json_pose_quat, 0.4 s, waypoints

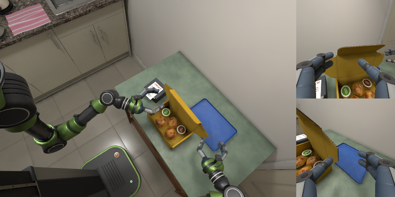R 641 -214 1048, 71 60 -38, 69 -71 16, 61, tips 0 -39 146, 12 38 147, -12 38 147. L 535 96 1135, 97 -24 -9, -25 -96 -8, 60, tips 0 39 145, 12 -38 147, -12 -38 147. Base. Camera 308 -145 1830, 24 35 -90, 84 -55 1
{"right": {"position": [0.641, -0.214, 1.048], "rotation": [0.144, -0.751, -0.352, -0.540], "gripper": 0.061, "thumb": [0.000, -0.039, 0.146], "index": [0.012, 0.038, 0.147], "middle": [-0.012, 0.038, 0.147]}, "left": {"position": [0.535, 0.096, 1.135], "rotation": [0.056, 0.729, -0.120, 0.671], "gripper": 0.060, "thumb": [0.000, 0.039, 0.145], "index": [0.012, -0.038, 0.147], "middle": [-0.012, -0.038, 0.147]}, "base": [0.000, 0.000, 0.000]}

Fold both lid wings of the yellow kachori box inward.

{"right": {"position": [0.643, -0.214, 1.047], "rotation": [0.145, -0.751, -0.352, -0.540], "gripper": 0.060}, "left": {"position": [0.630, 0.207, 1.053], "rotation": [0.143, 0.750, -0.338, 0.550], "thumb": [0.000, 0.038, 0.145], "index": [0.012, -0.037, 0.146]}}
